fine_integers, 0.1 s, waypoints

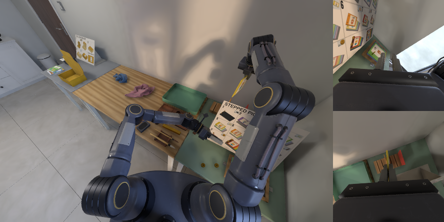R 659 -430 1144, 33 -36 -87, -69 -72 3, 3. L 343 -280 922, -51 -85 -15, -67 28 69, 20. Base. Head 4 50. Camera 51 4 1519, 64 5 -77, 7 -100 0
65904,-43001,114378,26446,-10489,6703,311,34262,-27962,92194,13482,-10713,1934,1992,0,0,0,713,8720

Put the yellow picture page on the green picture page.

61461,-42996,117751,25159,-12370,6013,14,35711,-26574,94042,12074,-11689,3111,1992,-1,7,5,714,8718
